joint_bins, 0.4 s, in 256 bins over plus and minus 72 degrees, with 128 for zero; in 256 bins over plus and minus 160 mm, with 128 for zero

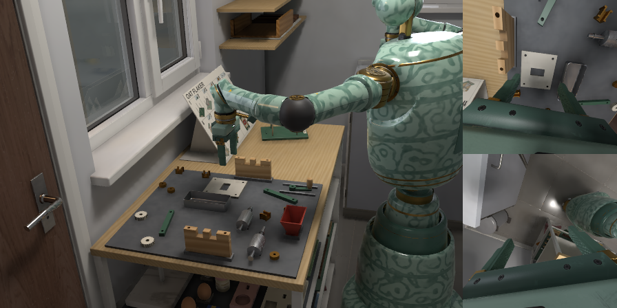R joints 113 101 -86 124 -130 132 -83, 323 -463 209, 1 1 -100, -87 50 0, 110. L joints 111 84 -102 98 126 -108 66, 430 508 133, -1 0 -100, -29 96 0, 76. Torso joints 266. Base. Camera -472 1500 772, 60 -67 -43, -76 -65 -5

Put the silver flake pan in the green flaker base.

130 128 128 128 128 130 127 255 119 131 127 102 122 142 99 176 126 128 128 128
